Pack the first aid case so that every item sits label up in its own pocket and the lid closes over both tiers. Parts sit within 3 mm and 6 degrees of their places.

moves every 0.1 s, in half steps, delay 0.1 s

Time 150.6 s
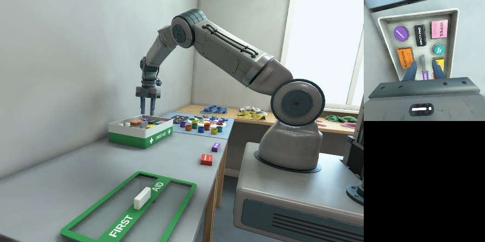C512 R466548491499600498592500462040e506454419

R631518448
R629522449
R628526448501498499500
R628530448
R628532448
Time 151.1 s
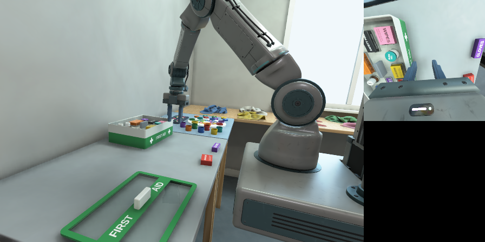C512 R500553478499600499593501463040e520438412

R627534449
R625536451
R614536453
R601532460
R574524470
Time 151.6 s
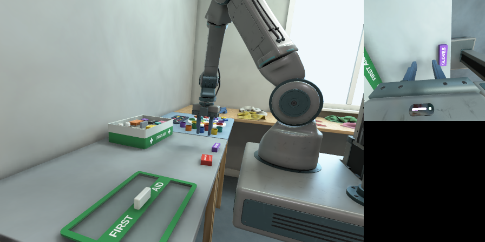C512 R532562465499600499593501463040e534431416

R547516482
R520510492
R506504497
hold
hold
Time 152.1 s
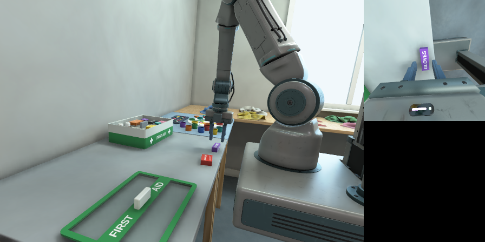C512 R540565462499600499593500463040e537431418

hold
R500500500500498500500
hold
hold
R500508500
R501518499
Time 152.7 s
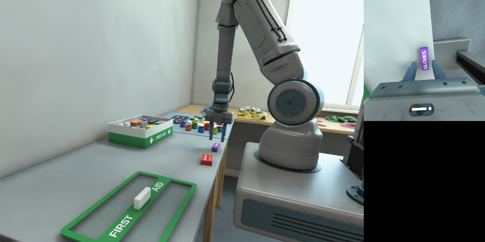C512 R540566462499600499593500464040e537431418

R503526500
R503526500
R500524500501500499500
R500520500
R499512499
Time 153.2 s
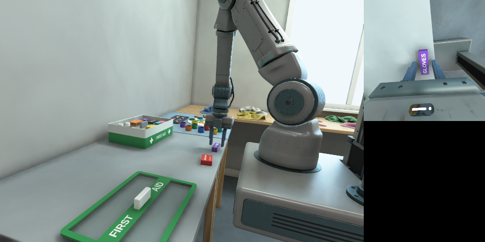C512 R541572462500600500593500463040e535434424

hold
hold
R500500500500500500482
hold
hold
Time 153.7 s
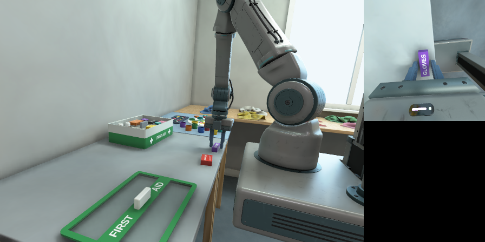C512 R541573462500600500593500463023e535435424

R500500500500500500497
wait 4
R496484501
R487466501
R458448502
R425438506
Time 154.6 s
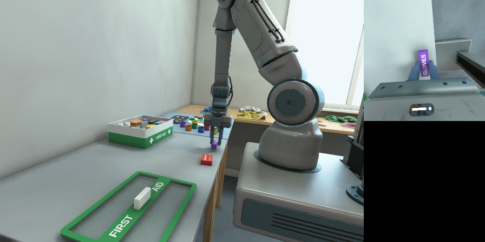C512 R537567462500600500593500463023e534432418

R397440511
R381448513e455504446
R375458512e451514458
R371464511e451518470
R371468511e452524480
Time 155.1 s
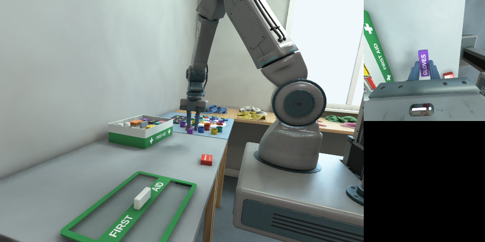C512 R507554465501600500593499463023e523433405

R371472514e449530485
R370478512
R368482514500502500500
R368488514
R370494512
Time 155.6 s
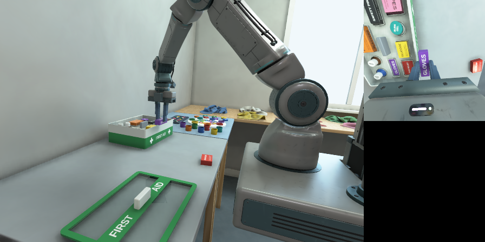C512 R472548468501600500593499462023e509444403

R381502510
R399510509
R429514508
R460516505
R483510503
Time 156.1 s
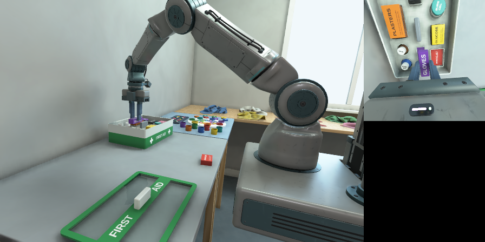C512 R450550470501600499593499463023e498457406

R496502501
hold
hold
hold
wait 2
R500512500
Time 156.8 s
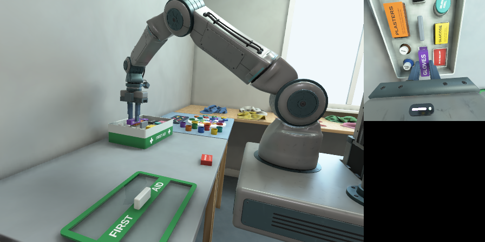C512 R449551470501600500593499463023e498457406

R499526501499500501500
R500534503
R501532501
R499526499
R499520499
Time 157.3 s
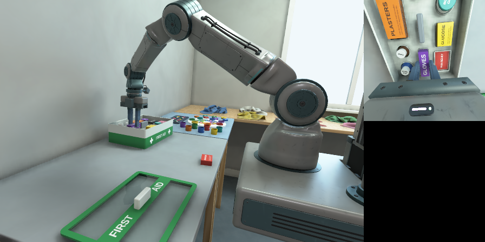C512 R449558470500600499593499463023e497460408

R500512500
R501506501
R500502500
hold
hold
R500500500500500500509
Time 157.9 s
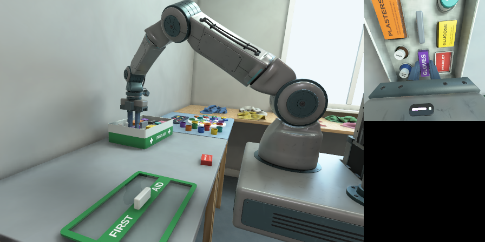C512 R449560470500600499593499462023e496461408

hold
hold
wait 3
R500486500
R504470499
R516456490
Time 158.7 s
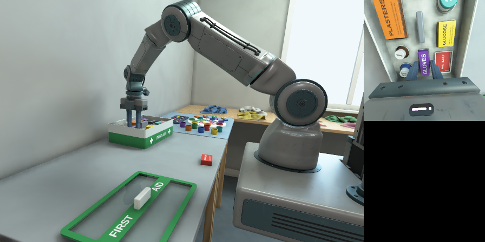C512 R449557470500600499593500462032e497460408

R531452478
R559458460e536438457
R581468446e547428448
R584482443e550434454
R576492452e547446465
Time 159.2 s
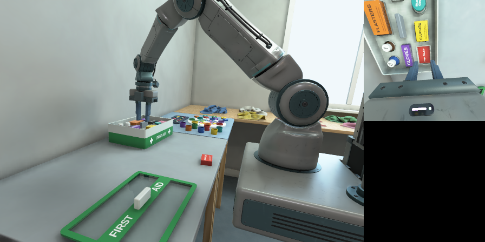C512 R465548460500600499593500462032e507444398

R553498465e533464476
R534500478e520480486
R514500489
hold
R500500500
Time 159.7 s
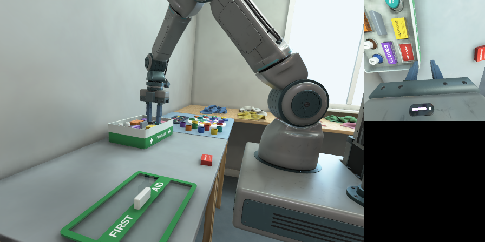C512 R473547454500600499593500463032e512438394

hold
B499500500
B490500500
B476500500
B465500498
B464500495
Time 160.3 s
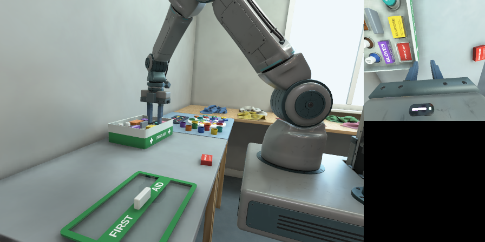C512 R477548451501600499593499464032e520439391

B474501494
hold
hold
hold
hold
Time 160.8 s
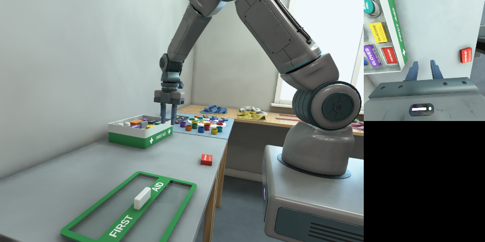C512 R487548450500600499593499462032e526439390

hold
hold
hold
hold
hold
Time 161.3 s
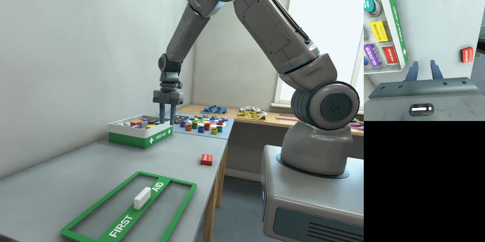C512 R487548449500600499593499462032e526439389

hold
R516506490500498500524 B500500500
R536516479500496500500
R564530460500492500500
R588540445500486500500
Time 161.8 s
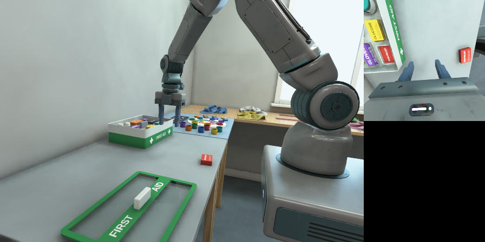C512 R492550446500600499593500464056e529436388

R604548435500482500500
R611548434500480500500
R604546438500482500500
R591540445500484500500
R566528458
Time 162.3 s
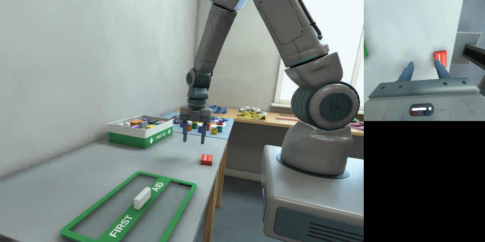C512 R518562430500600500598500480056e541428389

R540516475499496499500
R520508489
hold
hold
hold
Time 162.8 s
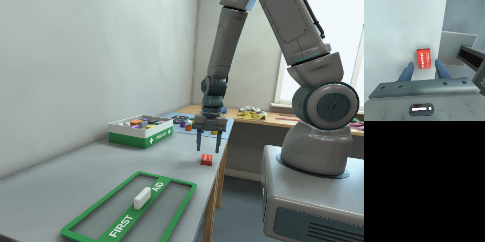C512 R526565426500600499599500483056e543428390

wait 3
R500510500
R500520500
R500528500
R500528500
R500528500
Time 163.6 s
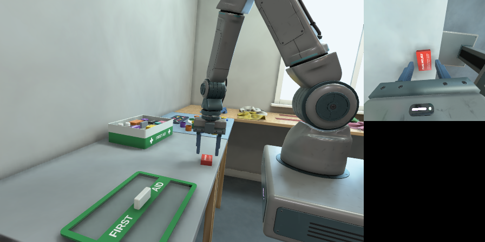C512 R526569426500600499598500483056e540430394

R500524500
hold
R500504500
hold
R500500500501500501481
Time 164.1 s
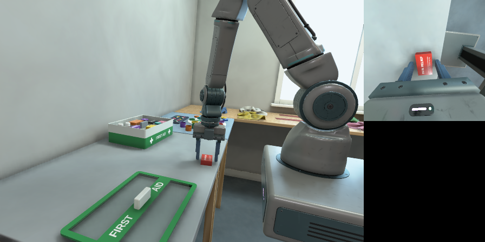C512 R526573425500600499599500483056e538432397

hold
hold
hold
hold
hold
R499486501
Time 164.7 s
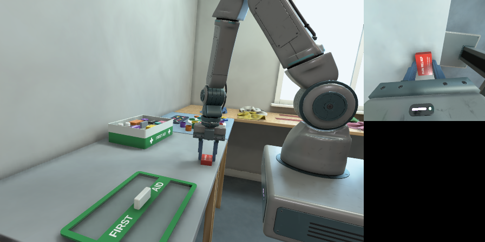C512 R526573425500600500599500483039e538432397

R494470503
R476456512
R452448528501502499500
R423446547500506497500
R403448558499508499500
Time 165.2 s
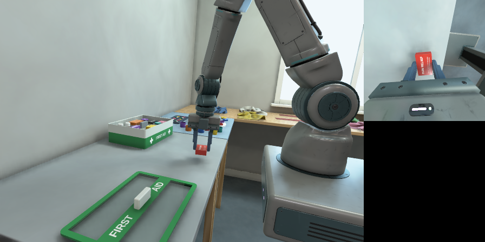C512 R516562431500600500598500481039e539430388

R393454565500510500500
R389458566501512501500
R387464565501514501500
R387468568500514500500e438552513
R386474569500514500500
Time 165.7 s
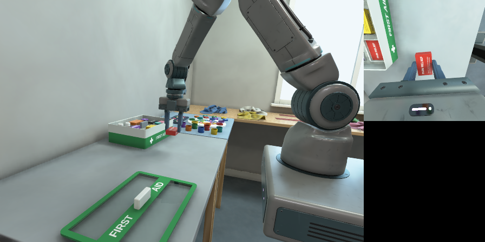C512 R487551448501600500595499470039e525439390

R386480566501512501500
R395492561501510501500
R410502554501508501500
R436510537
R463512522
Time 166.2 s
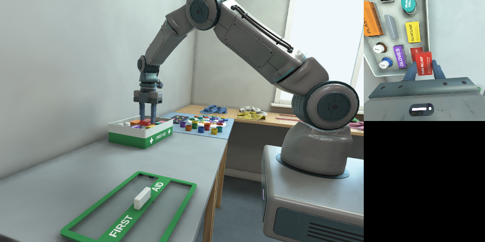C512 R463550462501600500593499462039e512456399

R484508510
hold
hold
hold
hold
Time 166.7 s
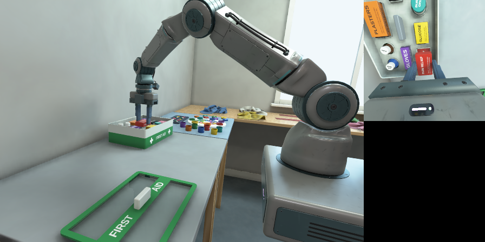C512 R461551464500600500593500462039e511458400

hold
R500500500
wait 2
R500514500499500501500
R500526500
R499532501497502500500
R499530501
R501526501
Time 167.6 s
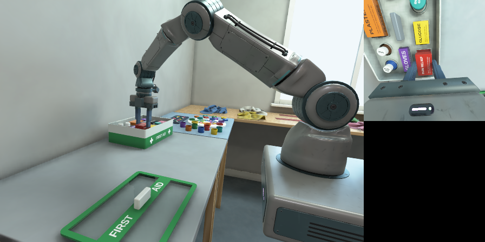C512 R460556464500600499592499462039e510461402

R503520500
R500512500
R500508500
hold
hold
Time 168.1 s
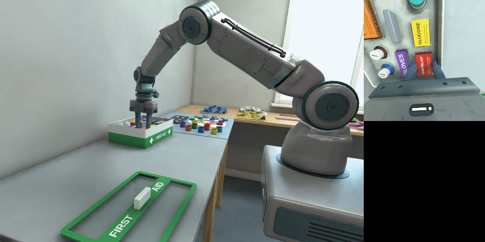C512 R460560464500600499592499462039e509462402

hold
R500500500500498500508
hold
hold
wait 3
R500482500
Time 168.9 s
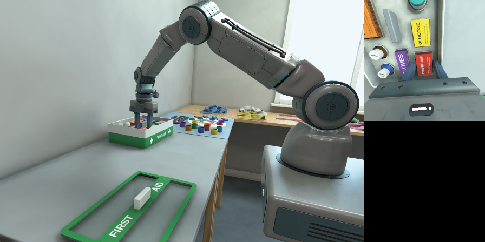C512 R460561464500600499593499462047e509462402

R500464497
R500448492
R505446479500500500485
R511454445
R515468410
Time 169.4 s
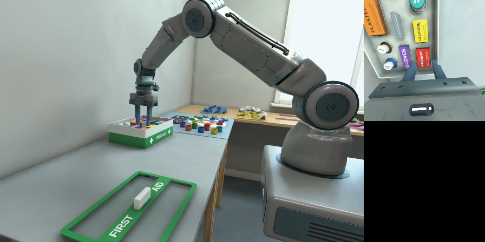C512 R461550461500600499593500462032e513454397

R520486383
R521500373500498500500e529450413
R523508369
R523512369
R523518369500498500500
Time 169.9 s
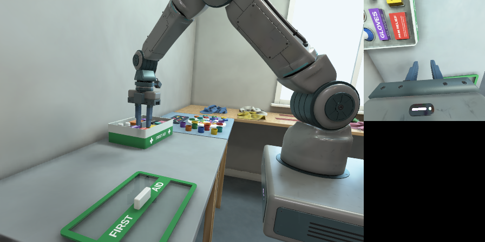C512 R467548429500600499593500463032e521442376

R523520369
R523522369499498499500
R522522370499498499500
R522524370501496499500
R522524370
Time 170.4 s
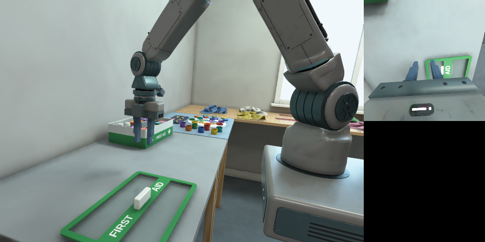C512 R473554395500600499594500465032e530436359

R523526372500498500500
R523526374
R520522383499498499500
R517518400
R512512429
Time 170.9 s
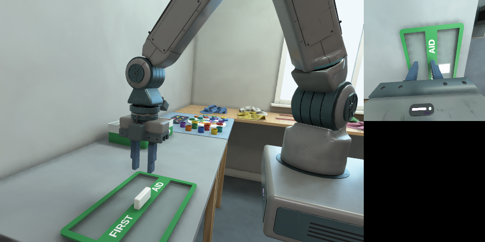C512 R479560362500600500594500467032e536436345

R508508456
R503502480e506504483
R502500493e504502490
hold
hold
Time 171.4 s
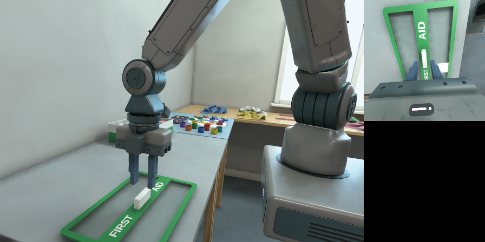C512 R480561354501600500594499467032e537437341

hold
hold
hold
R499512501
R500524503
R500534503
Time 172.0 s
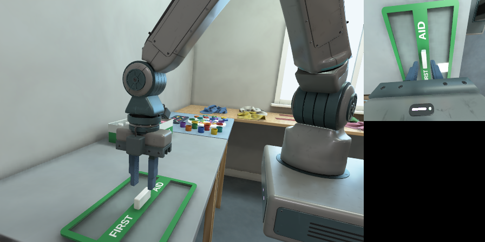C512 R480564354501600500594499467032e536438341

R500536500
R500534500
R500528500
R500516503
hold
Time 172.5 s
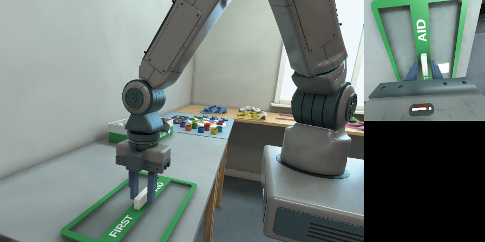C512 R480571355501600500594499467032e531442341

hold
R501498499500500500478
hold
R500500500
hold
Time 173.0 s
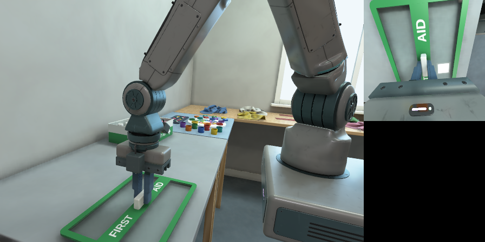C512 R480571354501600500594499467014e531442341

R500500500500500500496
R500500500500500500505
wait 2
R499490501
R500476506
R497456523
R492442544
R488438576
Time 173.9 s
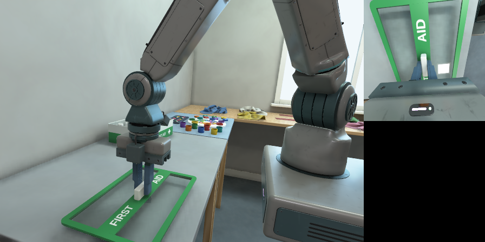C512 R479564359501600500594499467014e534438343

R485442602
R480448620500502500500
R477454628
R477462631
R478468633501502501500
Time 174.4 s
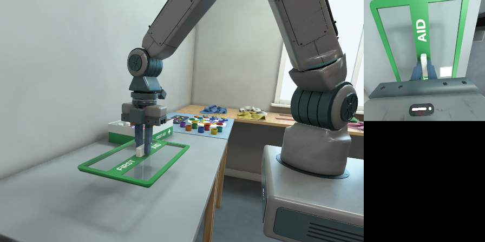C512 R474551389501600500594499466014e532435358

R478472633
R477474634500502500500
R478478635500502500500
R478482635
R478486635501502501500e458538566
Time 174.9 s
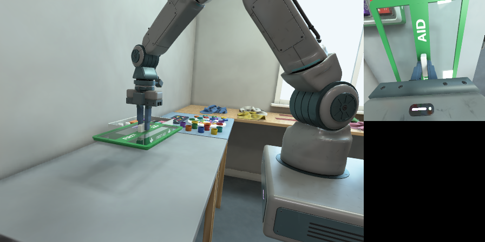C512 R468545425501600499594499465014e524440375

R477488634
R477490634500502500500
R477492637
R477498637501502501500
R477502631
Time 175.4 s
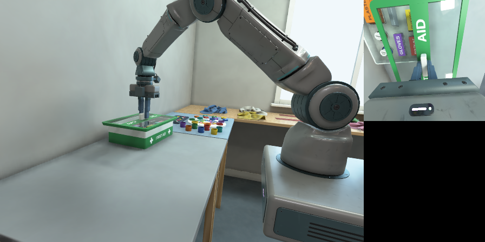C512 R461543460501600499593499464014e514454397

R480504620501502501500
R482508607
R485510587
R488508568
R492506544
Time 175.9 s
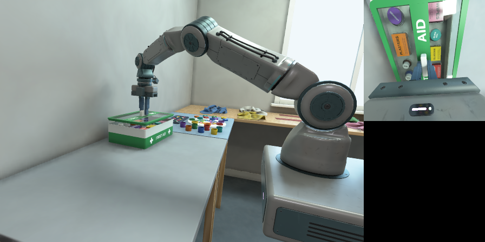C512 R457546486500600499593499463014e511472419

R494504525
R497502511
hold
hold
hold
hold
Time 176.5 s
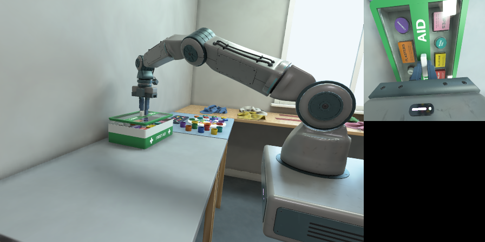C512 R456547490500600500593500463014e512476423

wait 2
R500508500
R500518497
R500522497
R500520500
R500514500
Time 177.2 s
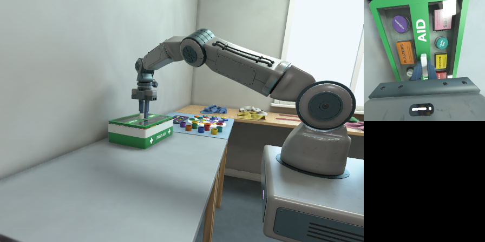C512 R456551490500600500593500463014e511477423

R500508500
hold
hold
R500500500500500500516
hold
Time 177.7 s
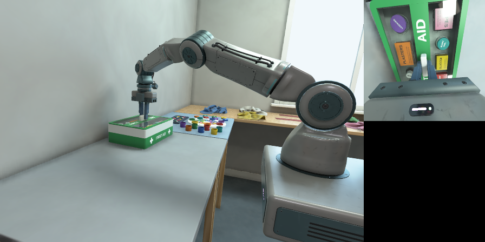C512 R456552490500600499593500463019e511478423

hold
hold
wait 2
R500484500
R501466499
R507446496
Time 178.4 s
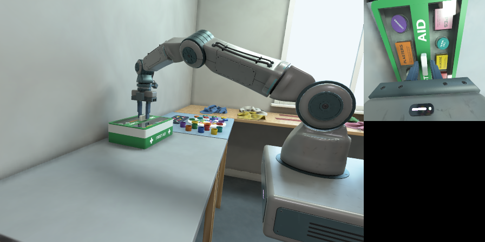C512 R456549490500600499593500463030e511476423

R514432489500500500540
R530414474500500500540
R544404460500500500540e521412444
R549408455500500500540
R543426461
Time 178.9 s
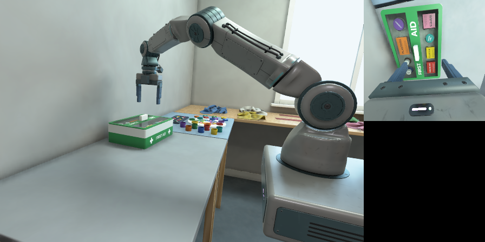C512 R465527482500600500593500463110e516458412

R533450474
R521468482
R509486492
hold
hold
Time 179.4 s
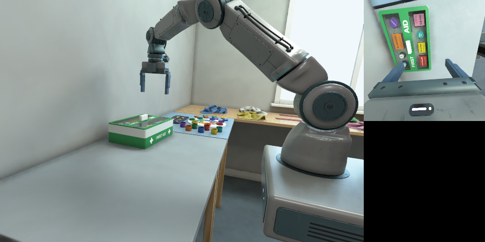C512 R469520478500600500593500463110e520450407

hold
R501500499
hold
hold
hold
hold
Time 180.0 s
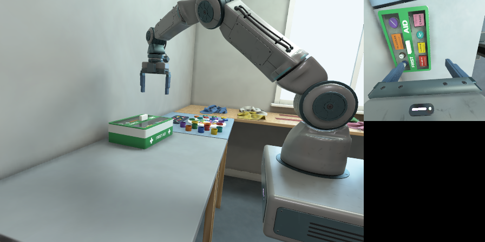C512 R470520478500600499593500463110e520450407

hold
hold
hold
hold
hold
